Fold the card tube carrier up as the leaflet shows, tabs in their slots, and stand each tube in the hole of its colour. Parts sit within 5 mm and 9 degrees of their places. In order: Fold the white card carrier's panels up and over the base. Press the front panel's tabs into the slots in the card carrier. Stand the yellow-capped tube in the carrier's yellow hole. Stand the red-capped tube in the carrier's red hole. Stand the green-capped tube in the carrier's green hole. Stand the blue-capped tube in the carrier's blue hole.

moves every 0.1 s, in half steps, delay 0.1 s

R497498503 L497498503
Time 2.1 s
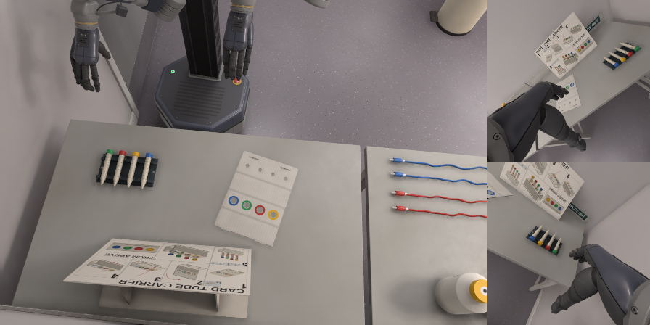C567 R397734422500600500483500401096t515488623i521606624m504606625r487607622l472604602e441731489 L495717422500600500517500599096t515512623i521394624m504394625r487393622l472396602e557707480

B501502500
B504507501
B508514502
B512522503
B516529503
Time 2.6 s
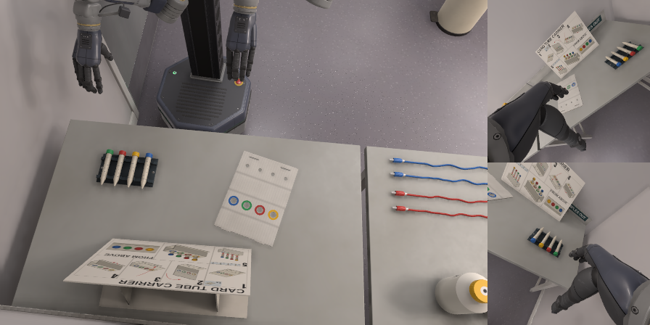C567 R400734419500600500484500401096t515488623i521606624m504606625r487607622l472604602e443731486 L498716420500600500516500599096t515512623i521394624m504394625r487393622l472396602e560707478

R506500500 B519536504
B522541505
B525546506
B527550506
B529554506
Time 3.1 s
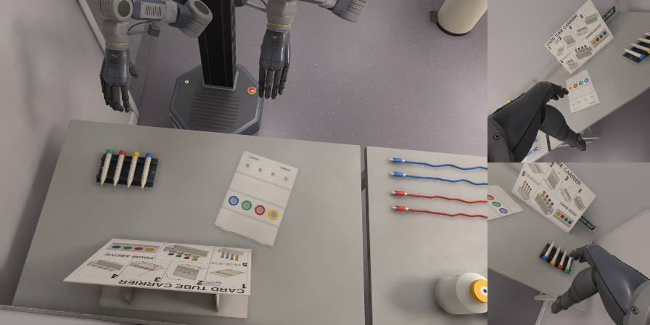C567 R423734403500600500486500401096t515488623i521606624m504606625r487607622l472604602e463731472 L521716405500600500514500599096t515512623i521394624m504394625r487393622l472396602e579707466

B531557507
B533560507
B533561507
B533562507
B533561508
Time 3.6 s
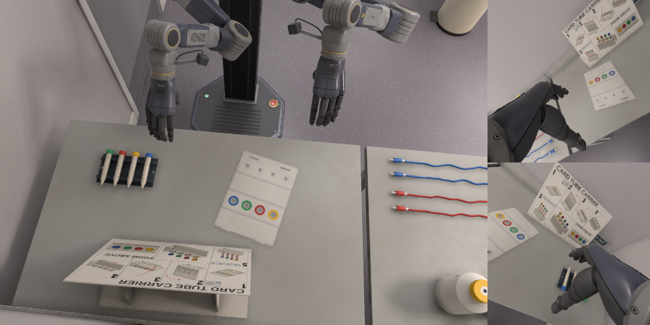C567 R456734380500600500488500401096t515488623i521606624m504606625r487607622l472604602e493731451 L554717384500600500512500599096t515512623i521394624m504394625r487393622l472396602e610707447

B532560507
L497498503 B531558507
B530555507
B528551506
B525546505
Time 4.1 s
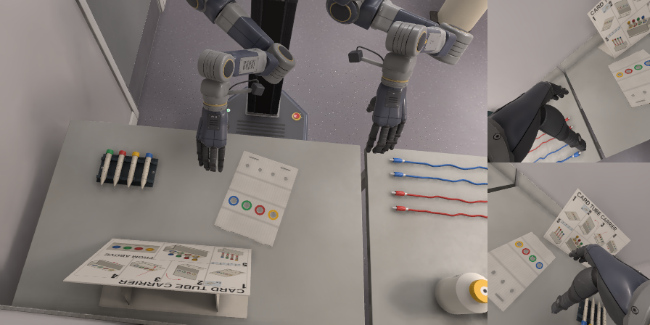C567 R487734360499600500491500400096t515488623i521606624m504606625r487607622l472604602e525731430 L584717367500600500509500600096t515512623i521394624m504394625r487393622l472396602e642707429

B522541505
B520536505
B516530504
B512523502
B509516502
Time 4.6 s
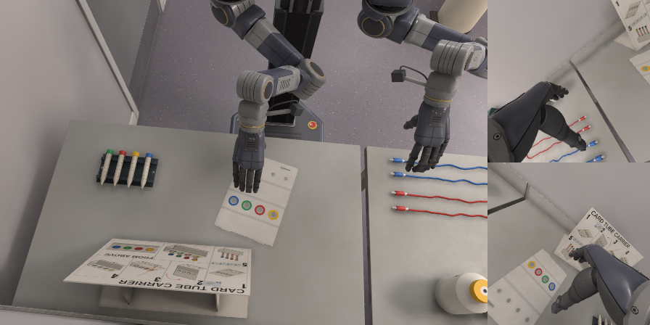C567 R511734345499600500493500400096t515488623i521606624m504606625r487607622l472604602e547731416 L609717354500600500507500600096t515512623i521394624m504394625r487393622l472396602e664707418

B505509501
hold
hold
hold
hold
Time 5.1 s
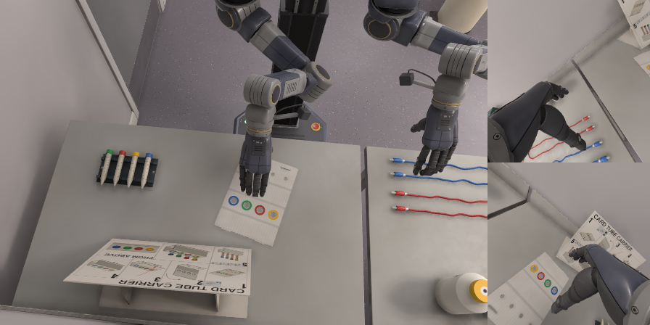C567 R514734343500600500493500400096t515488623i521606624m504606625r487607622l472604602e552731413 L611716352500600500507500600096t515512623i521394624m504394625r487393622l472396602e668707415

hold
hold
hold
hold
Lt512501500i500503501m500491499r499493498l500503502
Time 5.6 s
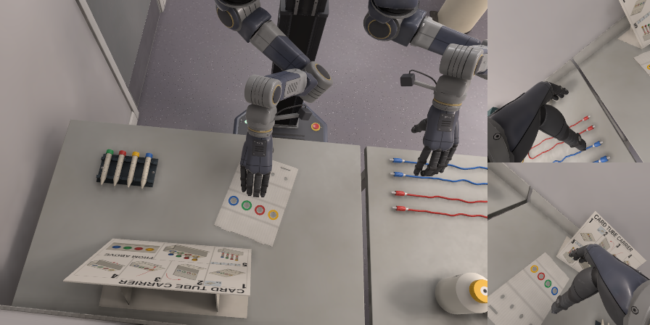C567 R515734343499600500493500400096t515488623i521606624m504606625r487607622l472604602e552731413 L612717352500600500507500600096t515512623i521394624m504394625r487393622l472396602e668707415

Lt517502499i501503501m500484495r498485494l500513506
Lt517502499i501516504m500484495r497485493l496514507
Lt517501498i503516504m501484494r498485492l497514505
Lt516500497i503516503m501485492r498486491l498515504
Lt516500496i502517501m500485491r499486490l499515503
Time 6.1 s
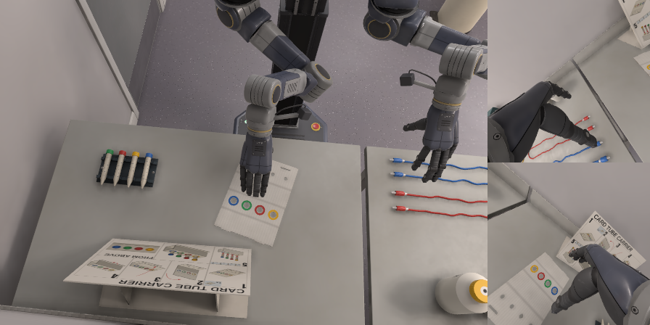C567 R514734343500600500493500400096t515488623i521606624m504606625r487607622l472604602e552731413 L612717352500600500507500600096t539514621i523410628m504372619r485373613l469413610e668707415

Lt516500495i500517500m500488492r499489491l500515502
Lt514499496i499516499m500492495l502514500
Lt512499496i498516498m500495497l504513499
Lt513498495i498516497m500496498l505513498
Lt515498493i498516496m500496497l505512497
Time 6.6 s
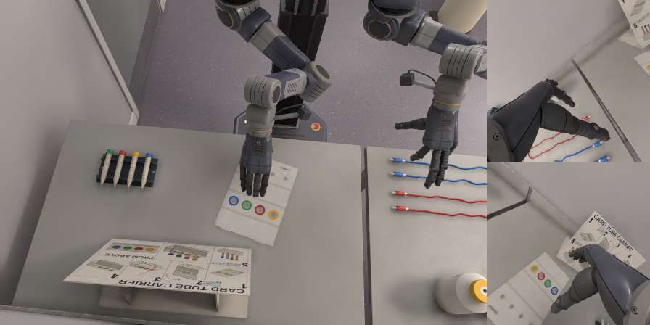C567 R514734343500600500493500400096t515488623i521606624m504606625r487607622l472604602e552731413 L612717352500600500507500600096t562513614i523437628m505356609r483360602l471437611e668707415

Lt515498492i498514495m500496497l505512496
Lt515497491i499510496m500496497l505512495
Lt514496491i499506497m500497498l504511495
L497498503t513496490i499504497m500497497l504511494
L496498505t513496489i500503497m500497497l504510493
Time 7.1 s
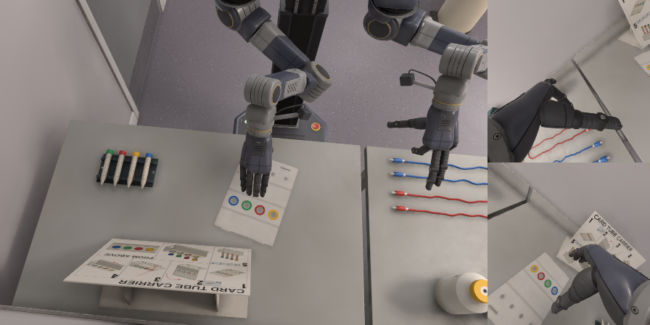C567 R514734343500600500493500400096t515488623i521606624m504606625r487607622l472604602e552731413 L612717352500600500507500600091t587508601i521455622m504349604r483360602l479456604e668707415

Lt511496489i500503497l504510492
Lt510496490i500504496l503508493
Lt510495489i499504496l502505494
Lt509495489i499504496l501503495
Rm500499500 Lt509494487i499503496l501502496
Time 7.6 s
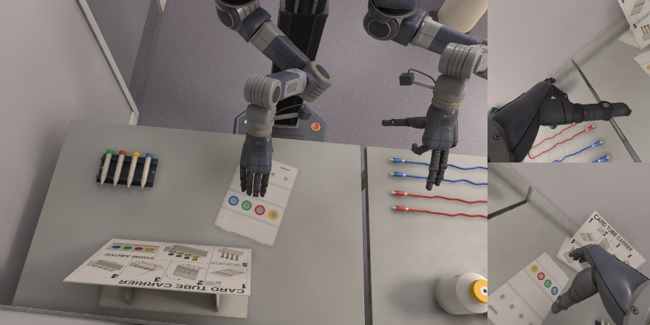C567 R514734343500600500493500400096t515488623i521606624m504606625r487607622l472604602e552731413 L611716352500600500507500600082t605501583i520461615m504347602r483360602l484469593e668707415

Ri498500500m500485500r500492501l500499501 Lt509494486i500503496l500501496
Ri496500500m500453485r500462496l502480507 Lt508494486i500503496l502499497
Ri495500500m501446465r502438471l505448498 Lt507493486i500503496l503499497
Rm502460454r502448450l507438471 Lt506493486i500502496l504499497
Ri498500500m502484466r503476452l505461452 Lt505492485i499502496l504499497
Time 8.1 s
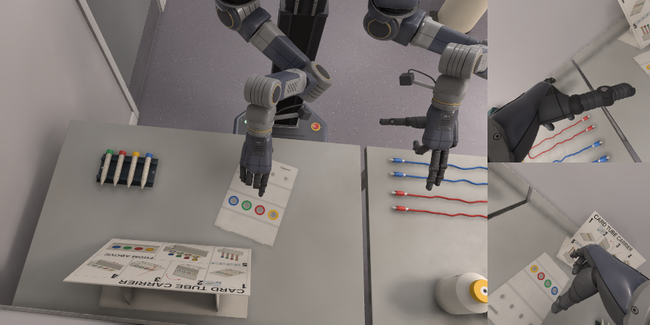C567 R514734343500600500493500400076t515488623i517605624m505553600r488551604l475563606e552731413 L611716352500600500507500600069t618491561i520466609m504347602r483360602l484472586e668707415

Rl502488465 Lt504492485i499501496l503498498
Rm501499495l500501484 Lt503494488i500502496l503498498
Li500501496l502498498
R499498502r500500499l500501497 Li500501496l502498498
R497494500497500500500 Li500501496l502498498
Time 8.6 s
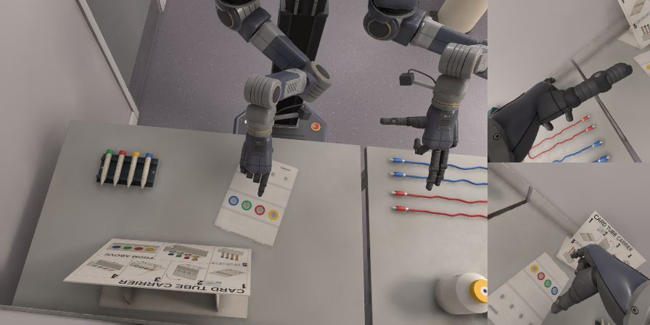C567 R514734343500600500493500400072t515488623i515606624m507544575r490540567l478539561e552731413 L611716352500600500507500600058t623481542i519469602m504347602r483360602l486473581e668707415

R495486496496500502500 Li500501496l502498497
R491478492492500504500e488506490 Li500501495l502498497
R489468488488498505500e482508484 Li500501495l502498497
R486460486485498506500e481506482 L497498503i500501495l502498497
R487452484482498506500e478504479 Li500500495l502498497
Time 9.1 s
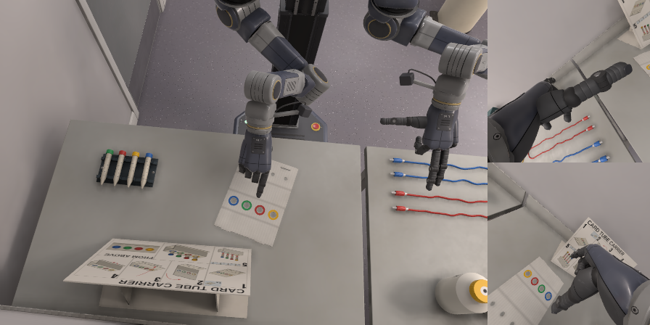C567 R513728340496600493494493400072t515488623i515606624m507544575r490540566l478539560e550732411 L611716352500600500507500600057t623481541i519471594m504347602r483360602l487472575e668707415

R489446482479498509500e473506477 Li500500496l501498497
R487440481478496510500e467510474 Li500500496l501498497
R489434482476494513500e464508472 Li500500496l501498497
R493430484474494515500e461508472 Li500499496l501498497
R496428486474492518500e454510471 Li500499496l501498497
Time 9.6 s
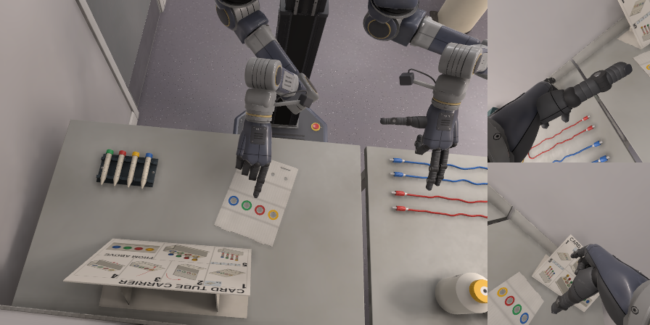C567 R510712334487595472499472404072t515488623i515606624m507544575r490540566l478539560e542733405 L611717352500600500507500600057t623481541i519471587m504347602r483360602l487470570e668707415

R500430487475490521500e449510470 Li500499496l500498497
R508434491475490523500e445512472 Li500499496l500498497
R515440492476488525500e441512474 Li500499496l500498497
R521450494480486527500e437510475 Li500499496l500498497
R525462495483484530500e433510477 Li500499496l500498497
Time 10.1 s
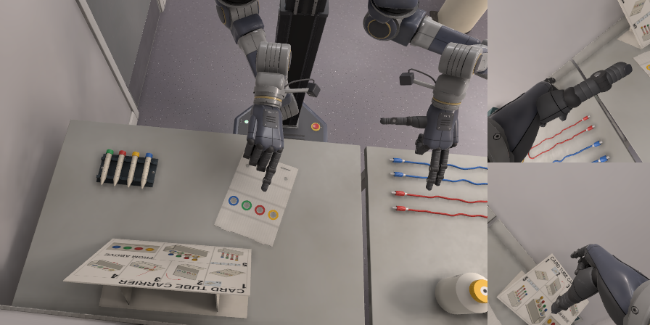C567 R512693329471582450517453413072t515488623i515606624m507544575r490540566l478539560e528736397 L611716352500600500507500600058t623481541i519469580m504347602r483360602l486468564e668707415

R532476496487482531500e430510480 Li500499496l500498497
R535492496491482532500e428508483 Li500498496l500498497
R538510495496482533500e427508488 Li500498496l499498497
R538528495500480534500e423508492 Li501498497l499498498
R538546493506478534500e420504495 Li501498497l499498498
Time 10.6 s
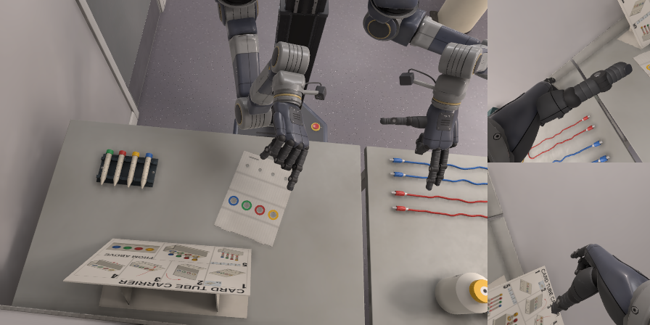C567 R522690327457566438545456423072t515488623i515606624m507544575r490540566l478539560e509738392 L611716352500600500507500600059t623481541i519466573m504347602r483360602l485465559e668707415

R535566490512474529500e413500497 Li501498497l499498498
R526578491521470518500e412496502 Li500498497l499498498
R517580496528468508500e417490505 Li500497497l499498498
R509576502530470499500e424490509 Li500497497l499498498
R504574508531474495500e427488512 Li500497497
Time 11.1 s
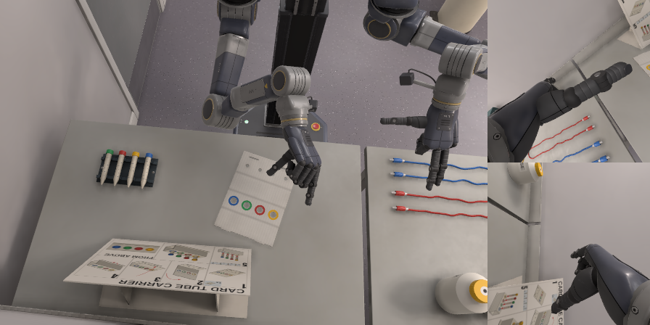C567 R530710324461568438571479433072t515488623i515606624m507544575r490540566l478539560e486737391 L611716352500600500507500600061t623481541i520462568m504347602r483360602l484461555e668707415

R499574517533478492500e430486514 Li500497497
R492572522535482490500e435486518 Li501497497
R488568527534486487500e441488520
R484562531534490487500e445488522
R483556535533492486500e447488523
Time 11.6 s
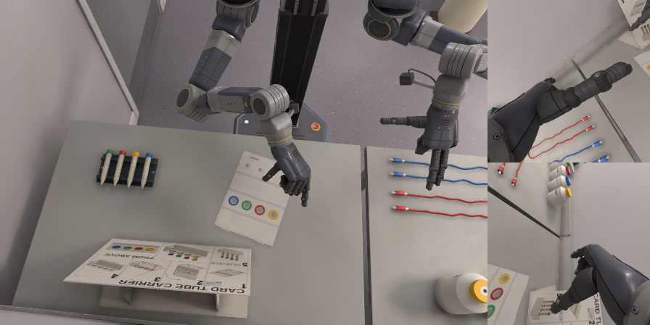C567 R529731330477587457581493442072t515488623i515606624m507544575r490540566l478539560e467734396 L611716352500600500507500600064t623481541i521458564m504347602r483360602l483460555e668707416

R482550537531494485500e454492524
R482544534531496485500e459492523
R483538533529498485500e463490521
R484530531524498487500e466490521
R485524530523500488500e472490518
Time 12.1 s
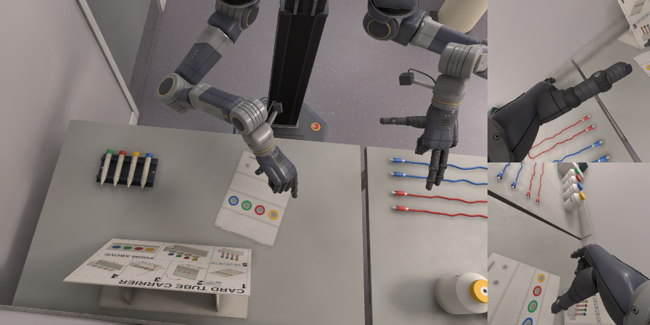C567 R525744340491598483583498444072t515488623i515606624m507544575r490540566l478539560e455731402 L611716352500600500507500600064t623481541i521458564m504347602r483360602l483460555e668707416

R488520527519502490500e479494516
R489516522516502490500e483498514
R491510516512500492500e485496511
R494506513508500494500e492498506
R496502507e497500503
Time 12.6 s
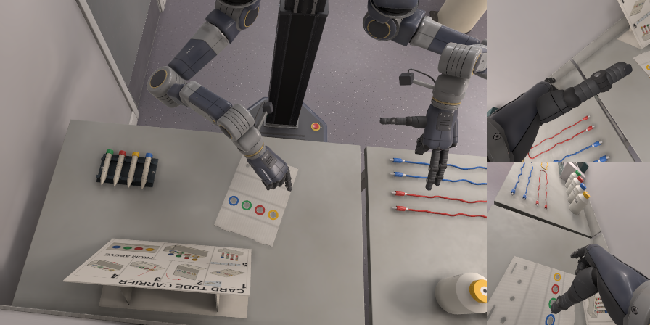C567 R522749346499600499582500443072t515488623i515606624m507544575r490540566l478539560e448730407 L611716352500600500507500600064t623481541i521458564m504347602r483360602l483460555e668707415

R499500504503500500500
hold
R500500503500500500500
hold
R500500500t500503501i500497501
R508512488500494500500t500511502i500489502 L495504503500506500500
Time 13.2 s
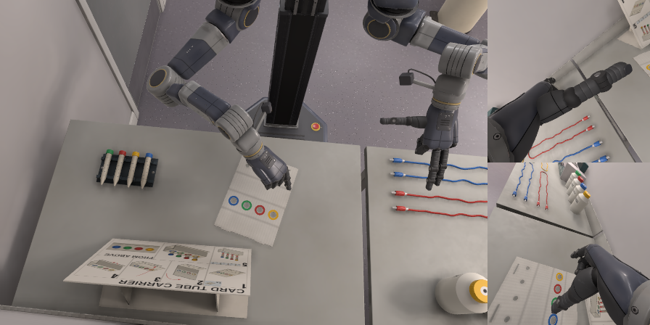C567 R522750346500600500582500443072t515488623i515606624m507544575r490540566l478539560e448730407 L611716352500600500507500600064t623481541i521458564m504347602r483360602l483460555e668707415

R518530476500488500500t500511501i500489501 L487512502501512498500
R528548461498482499500t500511500i500487497 L479520503501520498500
R534560450497476500500t500509496i500489491 L473528504503528497500
R533568449499476502500t500510491i501486483 L469532505501534496500
R524574453500480500500t501512483i501489486e546510474 L466534506501536496500
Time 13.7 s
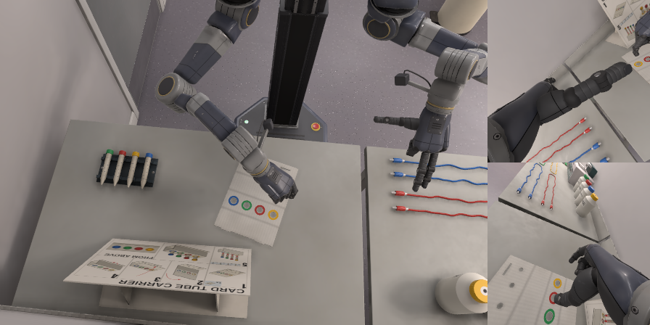C567 R528759338500600500589500454047t515503624i515586622m507544575r490540566l478539560e455733402 L607721353502600502522498598064t623481541i521458564m504347602r483360602l483460555e668711414

R512578461498486499500t501509486i501490492 L465534507503536497500
R501578472497492500500t501511491i501491498 L465534507503536497500
R494566482t500510497i500495500 L466534506501536496500e489520488
R495546488498498499500t500504499i500498499m500500499 L465534504501536496500e489516488
R497524495t500503499i501494498m500500498r500500498l501500498 L466534506503534497500
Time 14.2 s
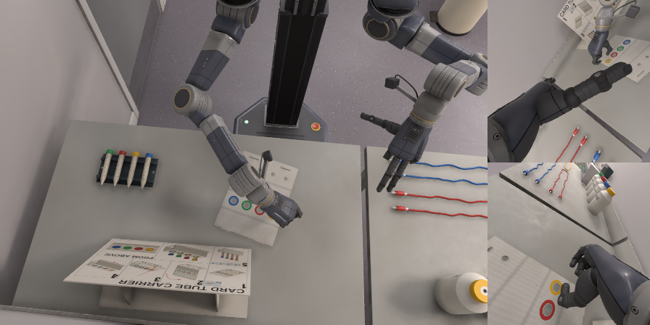C567 R531780328499600500594501465020t517521607i517570608m507544575r490540566l478539560e465738399 L598731353506600502554495584064t623481541i521458564m504347602r483360602l483460555e665718412

Rt500501500i500499500m499500500r499500500l501500500 L466534506503534497500
Rt500503500i500500501r500500501 L465536507503536497500
Rt500503499i500497499m500499500r500501500l500499500 L465534504503536497500
Rt500501500i500501500m501500500r500500501 L465536504501536496500
L466536506501536496500
